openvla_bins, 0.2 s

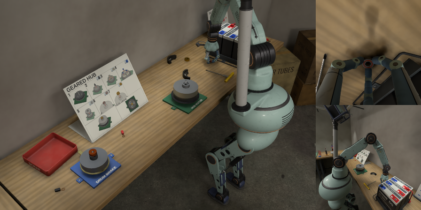R 349 -297 2125, 1 77 63, 62 -50 60, 23, tips 0 -20 146, 17 9 146, -16 9 145. Base. Camera 1133, -1 -77 -63

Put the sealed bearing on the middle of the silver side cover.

128 128 128 128 128 128 14 128 128 128 128 128 128 128 128 128 128 128 128
